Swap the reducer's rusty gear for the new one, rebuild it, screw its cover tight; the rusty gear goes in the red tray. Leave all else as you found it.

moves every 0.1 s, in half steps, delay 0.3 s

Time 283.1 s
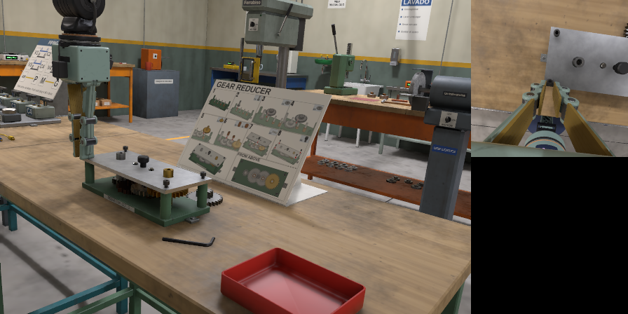C514 R411565500501600501575500434018e375379450

R533502524
R517502497
R498500473
R478498462
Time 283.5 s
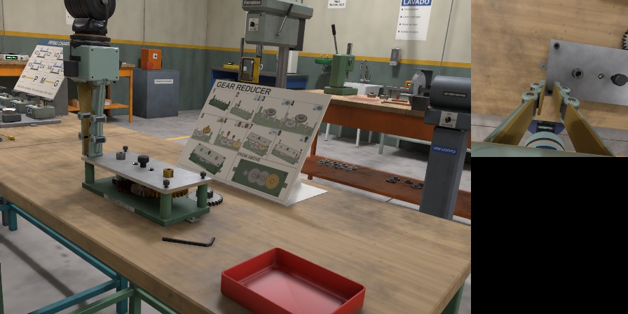C514 R417565506500600499575499434018e378382454

R468500460
R469500479
R481500505
R502500527
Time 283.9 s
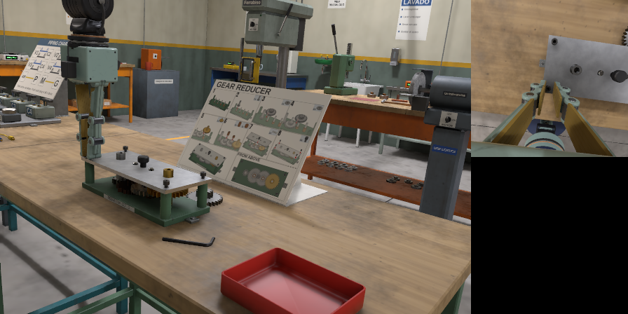C514 R413565500500600502575501434018e376379450

R520500538
R532500540
R533502524
R518502499
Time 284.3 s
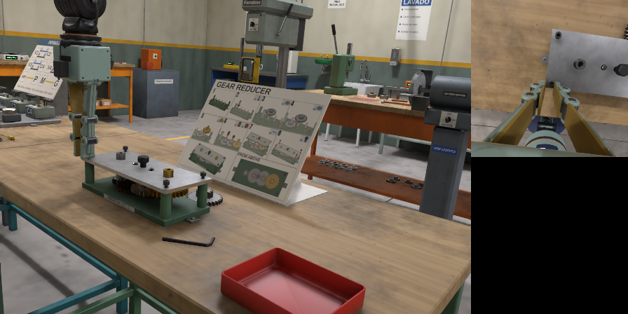C514 R414565503501600500575499434019e376380452

R498500473
R478498462
R466500460
R469500479
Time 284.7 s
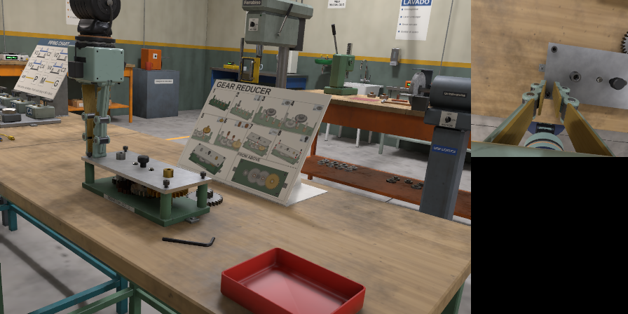C514 R417565504500600500575500434019e378381453

R479500503
R501500529
R520500540
R532500540
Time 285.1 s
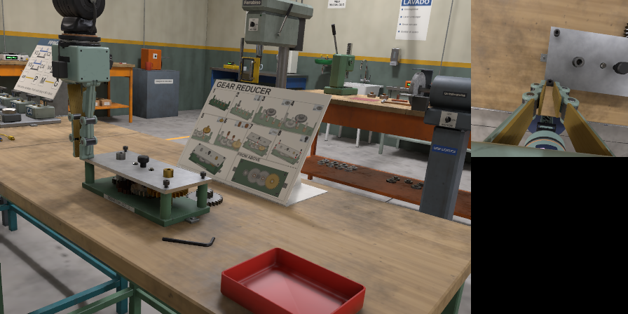C514 R411565500501600501575500434018e375379450

R533500524
R517500497
R498500473
R480500462
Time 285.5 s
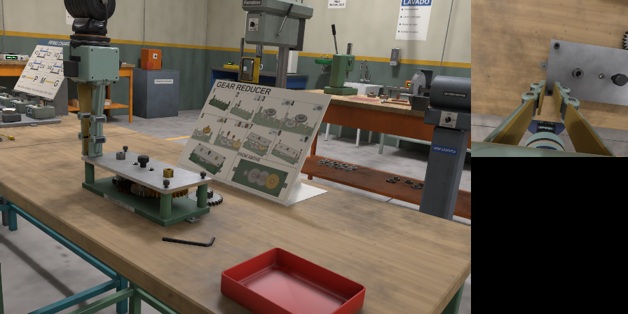C514 R417565506500600499575499434018e378382454

R468500462
R469500479
R479500503
R502500527
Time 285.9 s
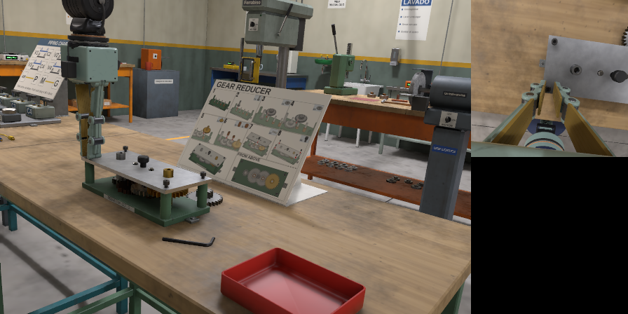C514 R413565500500600501575501434018e376379450

R520500540
R532502540
R533502524
R517502497
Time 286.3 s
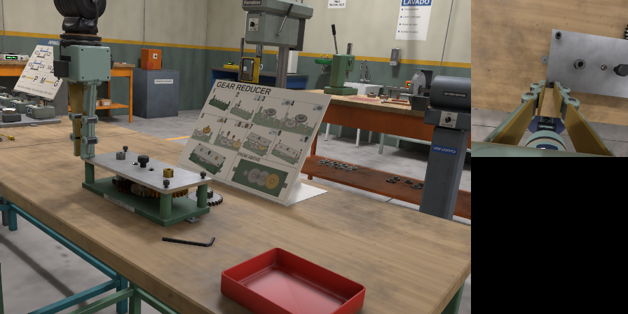C514 R414565503501600499575499434020e376380453

R498500473
R478498462
R469500465
R471500481
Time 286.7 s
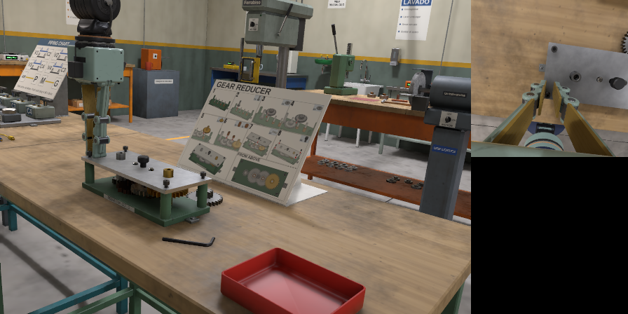C514 R417565503500600500575500434019e378381453

R481500505
R501500529
R520500540
R531500535
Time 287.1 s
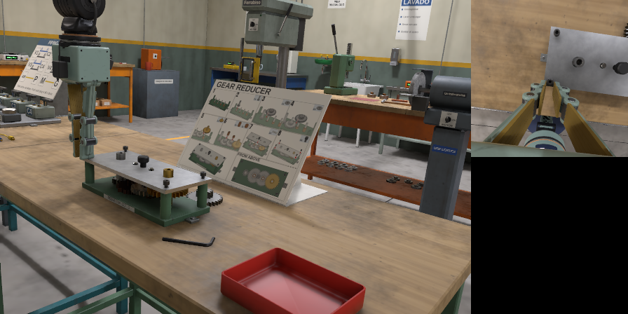C514 R411565500501600501575500434018e375379450

R529500521
R517500495
R501500472
R480500462
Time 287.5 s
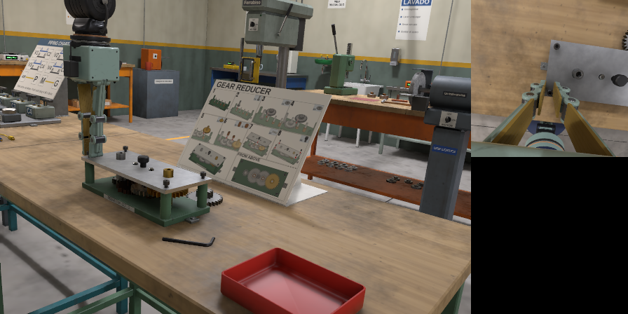C514 R417565506500600499575500434018e378382454

R467500464
R471500481
R481500505
R501500529
